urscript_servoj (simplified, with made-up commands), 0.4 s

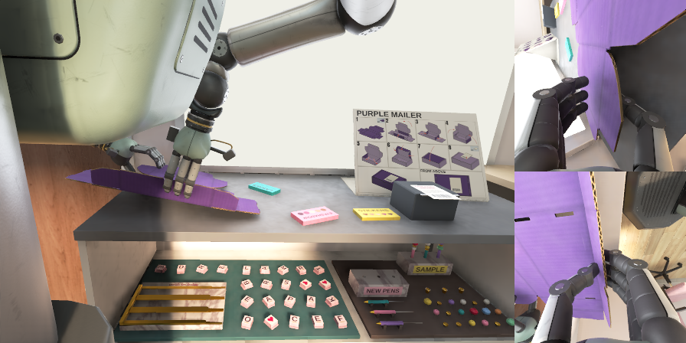R joints 92 29 -109 114 -55 -3 -8, 444 -15 809, 0 32 -95, -100 0 0, 0, tips 0 -9 145, 23 4 146, 0 6 147, -23 8 146. L joints 72 16 -115 20 -21 73 52, 707 127 773, 0 -85 -53, -9 53 -84, 36, tips 0 27 145, 23 -26 147, 0 -26 146, -23 -26 147. Torso joints 671. Base. Camera -163 -166 1029, 96 -4 -28, -4 -100 4
right: servoj([1.6121, 0.5073, -1.8947, 1.9817, -0.9564, -0.0504, -0.1427])
right: rq_move(255)
right: set_thumb([0.000, -0.009, 0.145])
right: set_index([0.023, 0.004, 0.146])
right: set_middle([0.000, 0.006, 0.147])
right: set_ring([-0.023, 0.008, 0.146])
left: servoj([1.2584, 0.2754, -2.0002, 0.3573, -0.3612, 1.2684, 0.9141])
left: rq_move(183)
left: set_thumb([0.000, 0.027, 0.145])
left: set_index([0.023, -0.026, 0.147])
left: set_middle([0.000, -0.026, 0.146])
left: set_ring([-0.023, -0.026, 0.147])
set_torso([0.671])
set_base([0.000, 0.000, 0.0000])

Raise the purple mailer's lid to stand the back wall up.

right: servoj([1.6113, 0.5091, -1.8943, 1.9812, -0.9545, -0.0481, -0.1450])
right: rq_move(254)
right: set_thumb([0.000, 0.015, 0.131])
right: set_index([0.023, -0.010, 0.140])
right: set_middle([0.000, -0.010, 0.139])
right: set_ring([-0.023, -0.006, 0.139])
left: rq_move(213)
left: set_thumb([0.000, 0.019, 0.145])
left: set_index([0.023, -0.017, 0.147])
left: set_middle([0.000, -0.018, 0.146])
left: set_ring([-0.023, -0.018, 0.147])
set_base([0.000, 0.000, 0.0001])
